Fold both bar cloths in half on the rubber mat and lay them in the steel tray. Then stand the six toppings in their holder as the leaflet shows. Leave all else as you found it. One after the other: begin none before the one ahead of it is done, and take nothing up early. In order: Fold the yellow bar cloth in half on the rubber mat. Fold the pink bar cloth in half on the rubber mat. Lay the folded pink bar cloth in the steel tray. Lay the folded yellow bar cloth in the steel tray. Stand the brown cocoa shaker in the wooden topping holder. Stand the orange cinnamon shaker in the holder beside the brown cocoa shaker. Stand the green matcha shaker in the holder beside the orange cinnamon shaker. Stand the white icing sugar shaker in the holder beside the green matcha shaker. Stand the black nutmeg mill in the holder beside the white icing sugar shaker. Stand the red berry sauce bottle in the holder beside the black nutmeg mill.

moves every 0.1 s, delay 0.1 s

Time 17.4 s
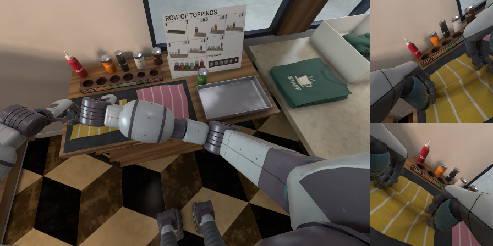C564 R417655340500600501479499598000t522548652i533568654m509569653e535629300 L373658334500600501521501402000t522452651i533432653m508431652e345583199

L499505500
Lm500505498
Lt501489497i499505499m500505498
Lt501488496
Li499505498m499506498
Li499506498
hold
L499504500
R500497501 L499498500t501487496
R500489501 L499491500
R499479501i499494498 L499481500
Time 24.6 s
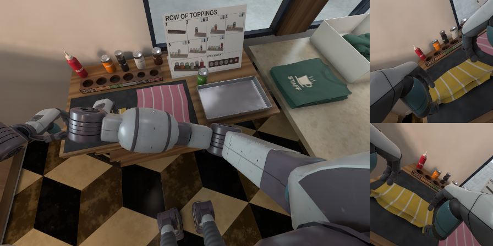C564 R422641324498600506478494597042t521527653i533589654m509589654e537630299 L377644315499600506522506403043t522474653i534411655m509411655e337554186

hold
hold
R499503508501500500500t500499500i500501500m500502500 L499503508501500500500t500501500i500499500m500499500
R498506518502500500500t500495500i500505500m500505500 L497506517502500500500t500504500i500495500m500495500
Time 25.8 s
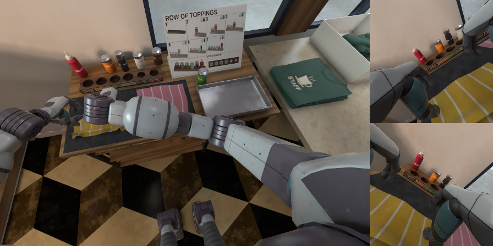C564 R419649346498599512477488597058t521519653i533597654m509597654e539626305 L373651335497599512522512403058t521481653i534403655m509403655e346584195

R500510500 L500509499
R500504498 L500504499
R502503494t501499500
R503503488t501498500
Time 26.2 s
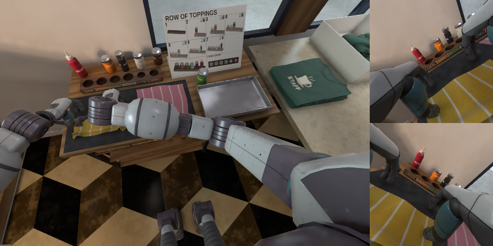C564 R418654349497599513478486596057t521520653i533597654m509597654e540627305 L373656337497599513522514403057t521480653i534403655m509403655e347588196

R504503484 L499504499
R503503483t500495500 Lt501502501
R502502489t500494500
R501502495t500493501
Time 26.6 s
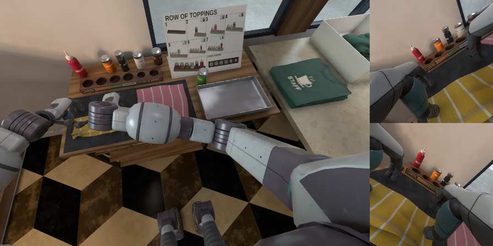C564 R420654343497599513478486596054t522523653i533597654m509597654e541629302 L373656337497599513522513403057t521480653i534403655m509403655e347587195

Rt500492501
Lt500504500
Rt500492501 L500504499
R500497500t500492501 L500498499
R500485500t500492501e499495507 L500486499t500504500
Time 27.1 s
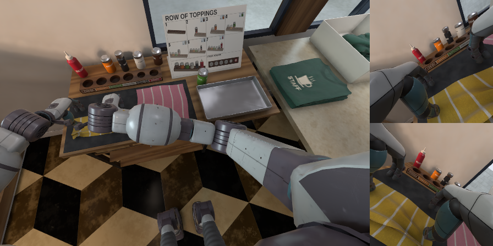C564 R420654342497599513478486596056t522521653i533597654m509597654e541629302 L373656337497599513522513403057t521480653i534403655m509403655e347587195

R507473502500500500500t500494500e503493511 L507473501t500504500
R520465505t500502499e512492512 L520465504500500500500t500499500
R537473509498501500500t500505499e527495509 L538473507498501499500
R551485513497502499500e541497507 L552486512497501499500
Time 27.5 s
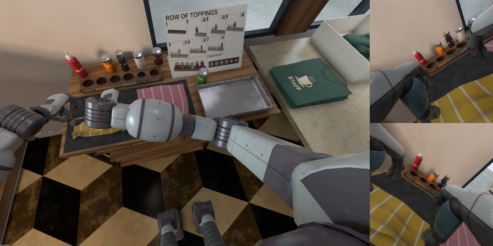C564 R424645343497599513478486596063t522514654i533597654m509597654e544627305 L377647337497599513522514403060t521484653i534403655m509403655e346585196

R560497516496502499500e551499503 L560497514497501499500
R562502517496502499500e556500500 L563501514497502500500t500499500
R562500517497501499500e556497498 L563500514497502500500
R561500515497501499500e556494497 L563501513496502500500
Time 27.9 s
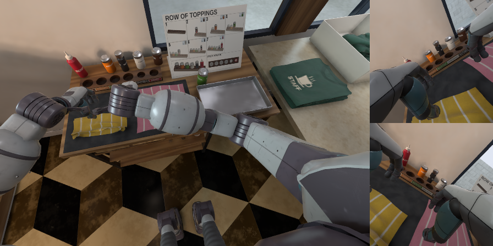C564 R446641348498600509480490597059t522518653i533597654m509597654e563626306 L399643342498600510521510403059t521482653i534403655m509403655e353599208

R561500515497502499500e556491495 L563501514496501499500
R562501516497502499500e555489494 L562500514497501499500
R561501515497502499500e554488492 L561500513497502499500
R558501515497501499500e552486492 L559501512497502500500
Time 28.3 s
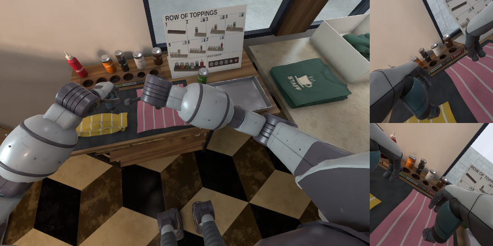C564 R471641354499600506482494598059t522518653i533597654m509597654e586623304 L424644348499600505519505402058t522482653i534403655m509403655e366614225

R549499513497501499500e544485492 L550500511498501500500
R538501510497501499500e533488493 L539501509498501500500
R523500506e520492495 L524500506
R510501502e509497498
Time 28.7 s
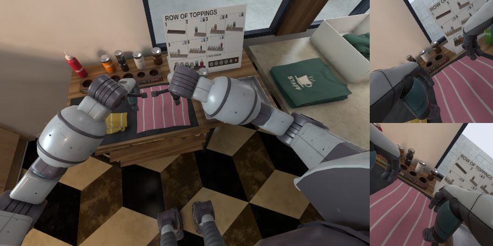C564 R491641360500600502483498599059t522518653i533597654m509597654e603617301 L445644352499600502517502401058t522482653i534403655m509403655e379622239

L501500500
hold
hold
hold
